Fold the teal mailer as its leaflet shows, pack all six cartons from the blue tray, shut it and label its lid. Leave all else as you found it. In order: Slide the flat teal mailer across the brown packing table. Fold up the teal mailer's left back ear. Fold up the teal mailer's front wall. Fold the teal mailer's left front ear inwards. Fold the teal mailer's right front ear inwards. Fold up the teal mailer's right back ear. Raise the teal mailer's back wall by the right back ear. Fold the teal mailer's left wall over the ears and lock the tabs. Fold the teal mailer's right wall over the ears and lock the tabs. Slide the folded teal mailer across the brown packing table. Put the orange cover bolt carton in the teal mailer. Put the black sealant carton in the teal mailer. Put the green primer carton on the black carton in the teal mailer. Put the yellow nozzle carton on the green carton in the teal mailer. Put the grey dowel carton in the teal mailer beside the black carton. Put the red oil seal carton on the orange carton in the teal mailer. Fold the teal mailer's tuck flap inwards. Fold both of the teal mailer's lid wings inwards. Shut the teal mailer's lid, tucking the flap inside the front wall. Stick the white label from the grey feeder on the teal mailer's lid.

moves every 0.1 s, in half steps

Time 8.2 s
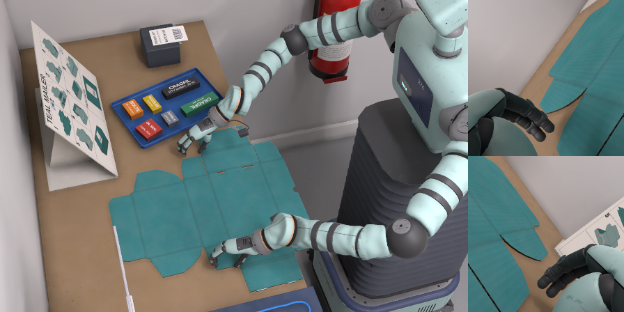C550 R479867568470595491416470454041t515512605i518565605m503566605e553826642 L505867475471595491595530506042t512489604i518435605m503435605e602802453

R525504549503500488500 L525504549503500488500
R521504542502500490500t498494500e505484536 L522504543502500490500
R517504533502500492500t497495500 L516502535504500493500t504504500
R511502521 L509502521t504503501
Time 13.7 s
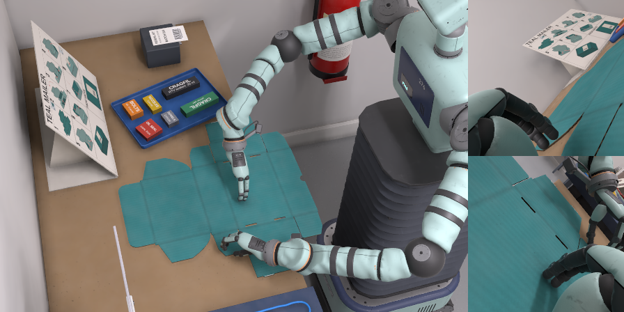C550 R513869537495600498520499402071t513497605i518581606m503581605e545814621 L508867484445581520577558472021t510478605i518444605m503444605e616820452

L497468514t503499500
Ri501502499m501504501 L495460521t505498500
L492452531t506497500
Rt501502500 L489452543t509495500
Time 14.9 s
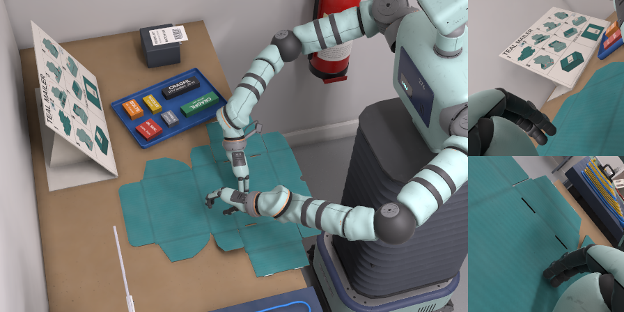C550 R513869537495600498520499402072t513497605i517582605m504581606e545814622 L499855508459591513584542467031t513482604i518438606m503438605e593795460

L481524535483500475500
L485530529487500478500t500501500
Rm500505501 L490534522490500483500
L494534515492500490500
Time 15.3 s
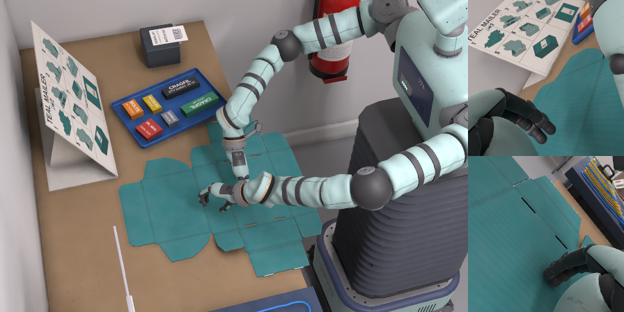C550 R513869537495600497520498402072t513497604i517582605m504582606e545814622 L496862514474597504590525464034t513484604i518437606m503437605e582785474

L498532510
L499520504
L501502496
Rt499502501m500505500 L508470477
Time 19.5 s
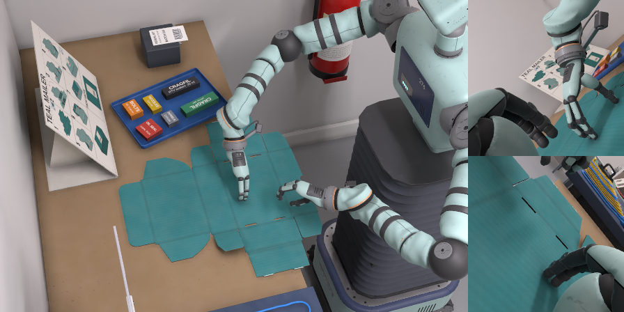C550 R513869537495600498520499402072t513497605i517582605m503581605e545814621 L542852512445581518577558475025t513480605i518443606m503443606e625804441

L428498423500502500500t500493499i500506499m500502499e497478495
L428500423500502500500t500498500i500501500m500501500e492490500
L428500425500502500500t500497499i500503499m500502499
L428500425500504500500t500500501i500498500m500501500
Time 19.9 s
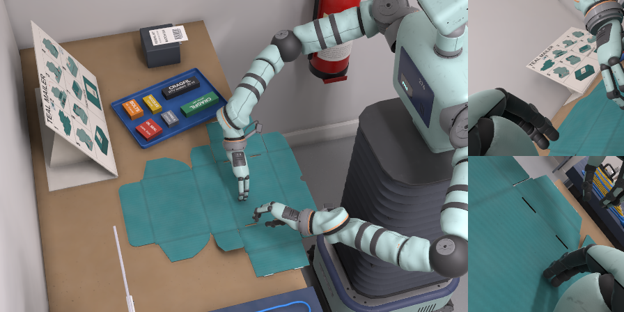C550 R513869537495600498520499402072t513497604i517582605m503582605e545814622 L526852495445581519577558474019t513477604i518446605m503445605e623802441

L428504425m500499500
L430512431498502500500m500499500
L443544455
L461572482500500500500
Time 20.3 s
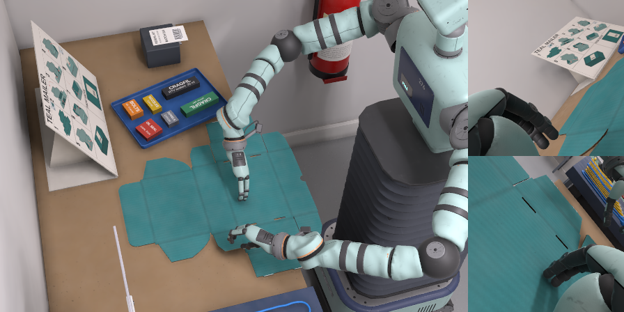C550 R513869537495600498520499402072t513497604i517582605m503582605e545814622 L512857481446582520576558471020t513477605i518445605m503444605e619811446

L481554495
L494520501500498500500
Rm500508501
hold
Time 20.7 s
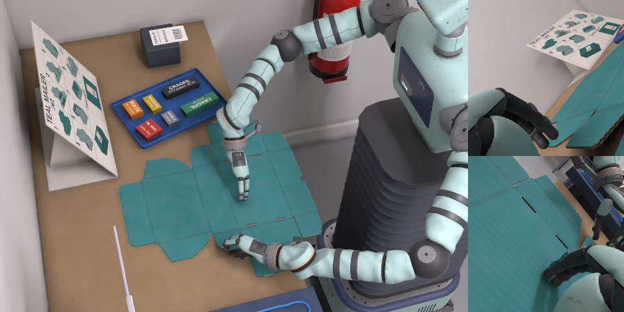C550 R513869537495600498520499402072t513497604i517582605m503582605e545814622 L509864480446582521577558472020t513477605i518444605m503444605e618819450

hold
hold
L500500502
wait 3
L501514506
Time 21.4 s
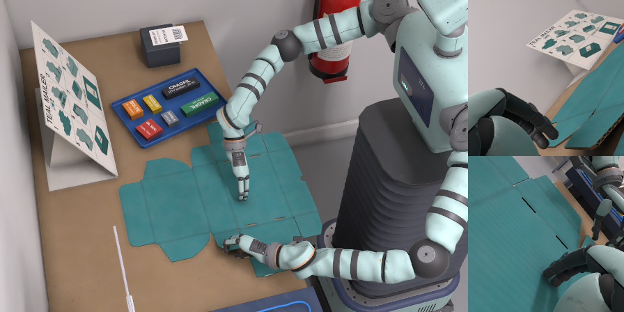C550 R513869537495600498520499402072t513497604i517582605m503582605e545814622 L509864481446582520577558472020t513477605i518444605m503444605e618819450

L499528512
L496520516
L494504517498498500500
L494498517t500503500
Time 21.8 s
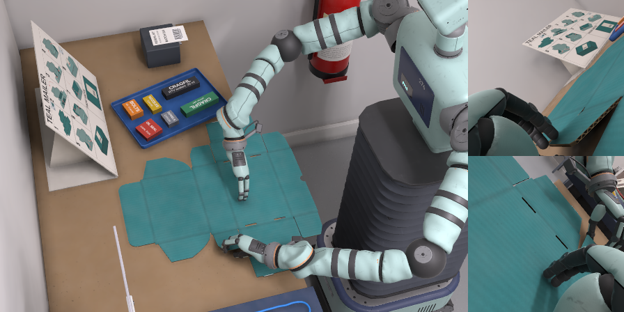C550 R513869537495600498520499402072t513497604i517582605m503582605e545814622 L509868483446582519577557472018t513475605i518444605m503444605e616822452

L496492516
L497480512t500504500
L497468512t500501500
L494460517
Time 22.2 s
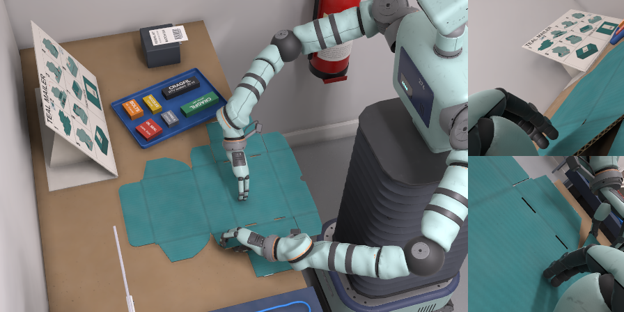C550 R513869537495600498520499402072t513497604i517582605m504582605e545814622 L508864486446582519577557472021t512478605i518444605m503444605e614817451

L492456525
L489454536t501499500
L487458546t501500500i500498500m500499500
L484470550499502498500
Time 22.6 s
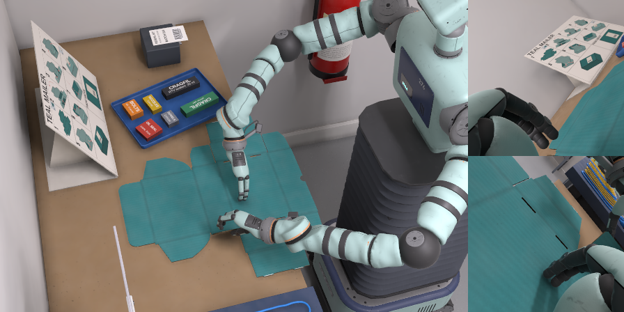C550 R513869537495600498520499402072t513497604i517582605m504582605e545814622 L506855494446582519577557472022t512479605i518444605m503444605e609806450

L484482550498502493500t501502499i500497500m500497500e452450521
L480492547495500488500t501502499i500497500e443440529
L477498542491500485500t501502499m500498500e439438539
L476506539488500481500t502505500i500496500m500496500
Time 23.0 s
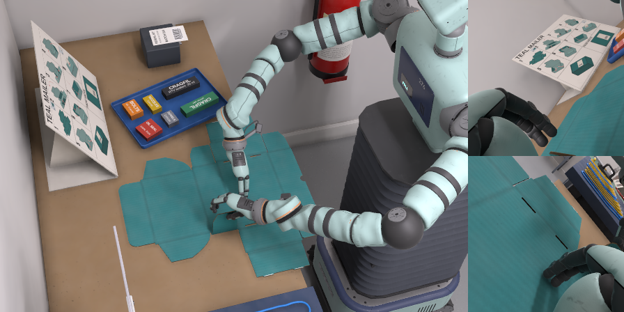C550 R513869537495600498520499402072t513497604i517582605m503582605e545814622 L502853504452586516581551469028t512482604i518441605m503441605e597794456

L474512539487500476500
L476520537485500476500
L481524536483500475500
L486530532485500478500
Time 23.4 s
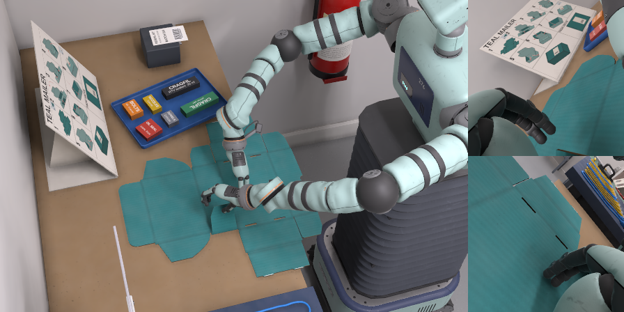C550 R513869537495600498520499402072t513497604i517582605m503582605e545814622 L497858512468594507588532465036t513486604i518437605m503438605e583782471

L490536524490500483500
L494538517494500490500t500499500
L498534510
L499520504
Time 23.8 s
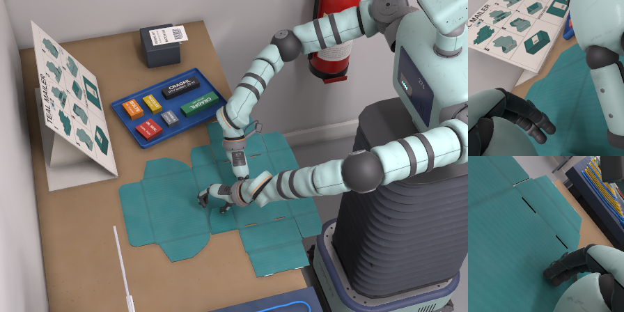C550 R513869537495600498520499402072t513497604i517582605m503582605e545814622 L496865516475597502590524463035t513486604i518437605m503437605e578782482

L503504497t500499501
L505480479t500499501
L511454455
L518452434
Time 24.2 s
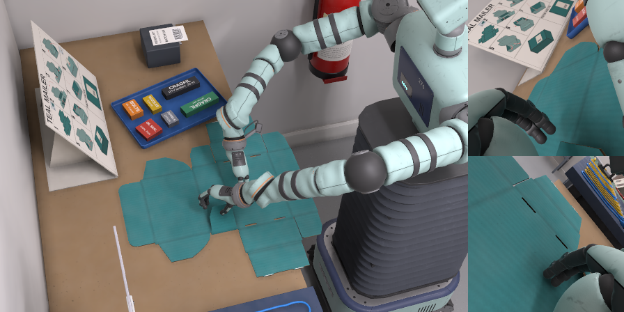C550 R513869537495600498520499402072t513497604i517582605m504582605e545814622 L497861511476597502590523463034t513484605i518437605m503437605e580778478

Rt499501500 L522460429t500502500i500497500m500497500
L519440455t500508500i500492500m500491500
L524422487502500500500t500510500i500490500m500490500
L552448507504498507500i500492500e539458460
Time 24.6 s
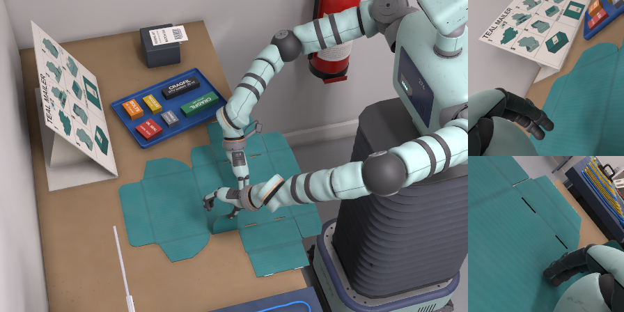C550 R513869537495600498520499402072t513497604i517582605m504582605e545814622 L502848502475597502590524464047t513490605i518431605m503430605e587767470

L585488515509496515500m500496500e557506427
L601510517510496517500e563540419
Rm500507500 L603514515510498517500e566552426
L603516517510498517500e565556436
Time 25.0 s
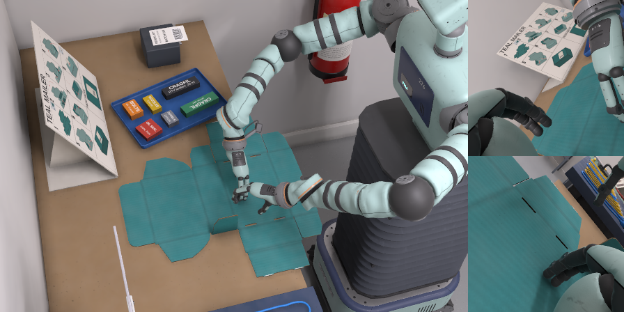C550 R513869537495600498520499402072t513497604i517582605m503582605e545814622 L522848506463593507587537468055t513494605i518426605m503426605e600771454

Rt499502501 L602516519510498517500e562560447
L602516519510498517500e560560457
Rm500507501 L602518519512496517500e556560464
L599520526512496517500e545562476
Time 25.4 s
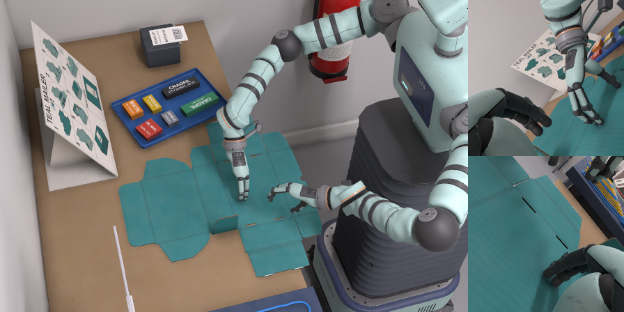C550 R513869537495600498520499402072t513497605i517582605m503582605e545814621 L544851510451586512582550473055t513494605i518426605m503426605e613784444

Rt500502500 L592522535509498515500
L573528555508498510500
L551538576504500507500
L532540588e458596545
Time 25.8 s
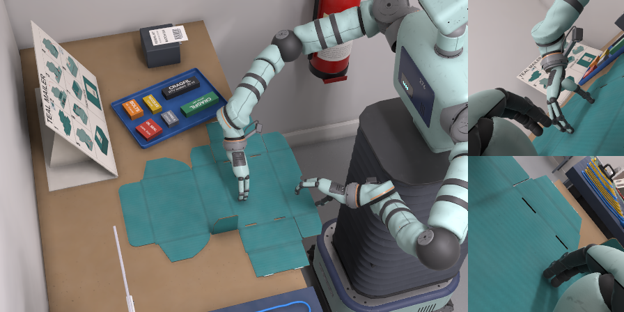C550 R513869537495600498520499402072t512497605i517582605m503582605e545814621 L560857522444581516578558477055t513494605i518426605m503426605e615801445

L522538586502500500500e458586554
L511524554
Rm500507500 L504506517
hold
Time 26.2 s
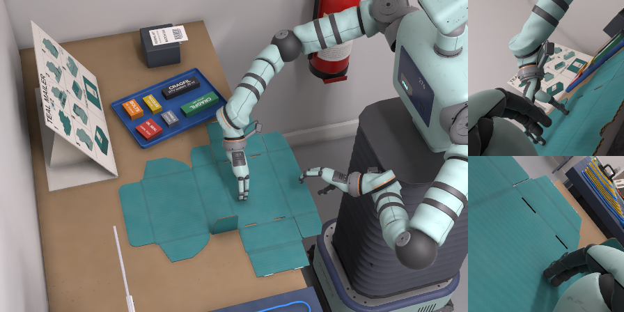C550 R513869537495600498520499402072t513497605i517582605m503582605e545814621 L563863534443581516578559478055t513494605i518426605m503426605e610813452

hold
hold
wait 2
L499498498
hold
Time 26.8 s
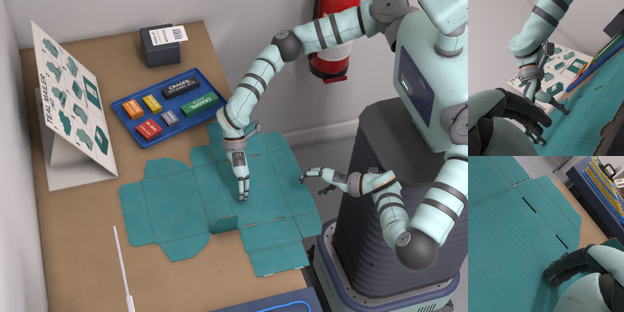C550 R513869537495600498520499402072t513497604i517582605m503582605e545814621 L563863533444581516578559478055t513494605i518426605m503426605e610813452

hold
hold
Le517516496
Le550544490
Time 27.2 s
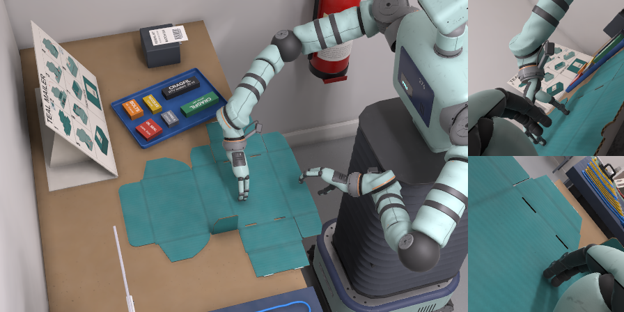C550 R513869537495600498520499402072t513497605i517582605m503582605e545814621 L563863534444581516578559478055t513494605i518426605m503426605e611814452

Rm500507501 Le574562491
Le585566498
Le587568507
Le584568517
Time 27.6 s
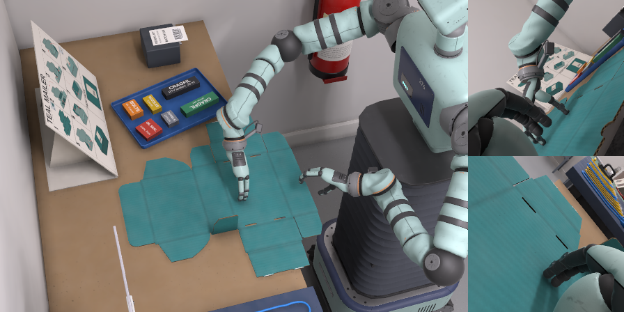C550 R513869537495600498520499402072t513497604i517582605m503582605e545814621 L563863534444581516578558477055t513494605i518426605m503426605e628828451

Le584566527
Rm501507501 Le584564537
Le583562547
Le581560557
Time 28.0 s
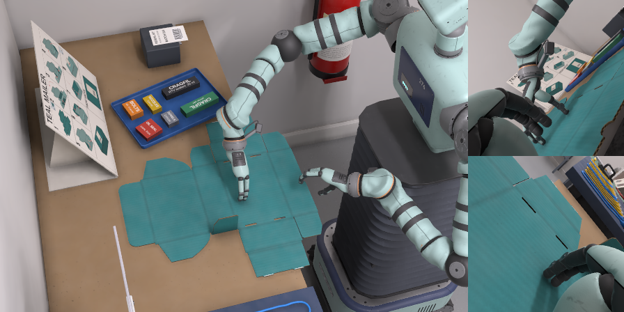C550 R513869537495600498520499402072t513497605i517582605m504582605e545814621 L563863534444581517578558477055t513494605i518426605m503426605e646842459

Le574556566
L500500498e569550572
L497520497501498511500e571540573
L495550495506498526500e578532577
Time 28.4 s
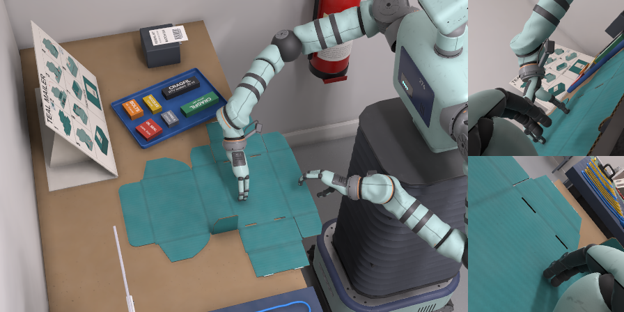C550 R513869537495600498520499402072t513497605i517582605m504582605e545814621 L562866533439577517575563479056t513494605i518426605m503426605e662852473

Rm500507501 L485554492506500526500e554524567
L468536488504502517500e508518543
L466500489502500509500e481508510
L481462495e474496479
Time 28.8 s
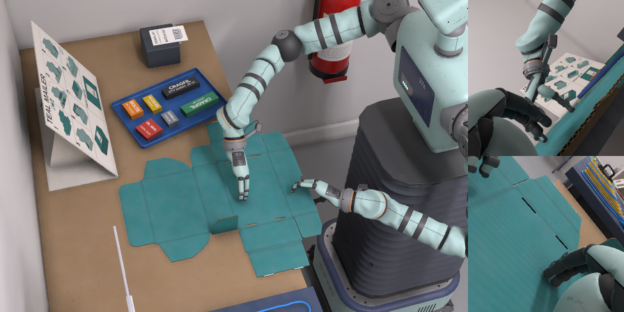C550 R513869537495600498520499402072t513497605i517582605m503582605e545814621 L557870531431570520567572480056t513494605i518426605m503426605e666856482

L485438494500498498500e464488462
L477430492499496496500e448488460
L461436490499492489500t499498500e428488466
Rm501507500 L446448487497488481500t498496500e409490478
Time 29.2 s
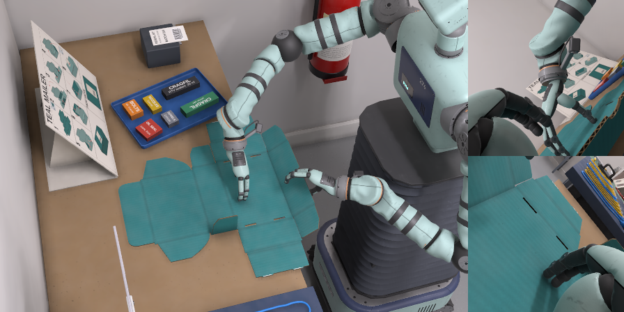C550 R513869537495600498520499402072t512498605i517582605m503582606e545814621 L551857529434574516572567483061t514500604i518426605m503426605e656854474

L436464484494484474500t498494500e401492494
L434480484493482471500t497492500e399494508
Rt501502500m502506500 L432496483494482468500t497491500
L432512483496484466500t496490500
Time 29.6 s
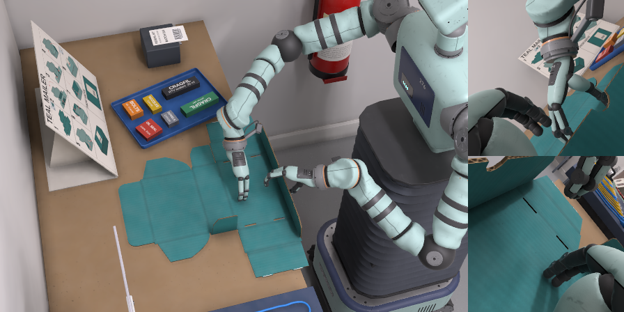C550 R513869537495600498520499402072t512498604i517582605m503582605e545814621 L537855526452587505587549491059t513498604i518426605m503426605e635852476

L440520483497484470500t497491500
L452522484498484475500
L470516488498488483500t498492500
L487508495t498491500
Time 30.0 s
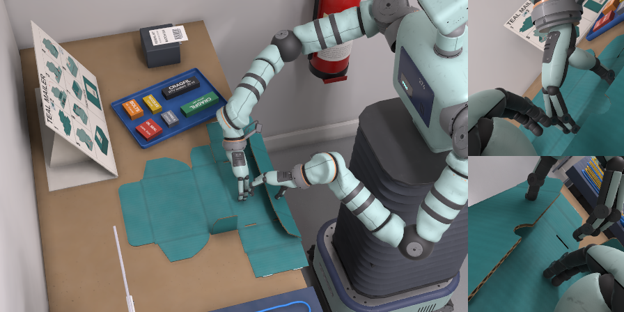C550 R513869537495600498520499402072t513498604i517582605m503583605e545814621 L530859523466594500594534499059t513498604i518426605m503426605e623851482

Rt501502501m502505501
Rt501503501 Lt498489501
Lt498488501
hold
Rm502504501 Lt498487500
